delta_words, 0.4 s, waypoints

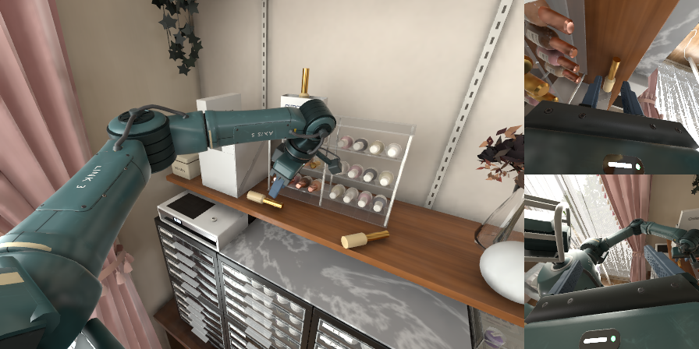R 237 -29 116, -97 18 19, 20 1 98, 110. L 41 302 517, -29 90 33, -53 13 -84, 35. Camera 371, 0 46 89, 100 0 0

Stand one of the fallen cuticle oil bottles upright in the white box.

R right 0 L left 5 down 47 away 9 tipaway 0
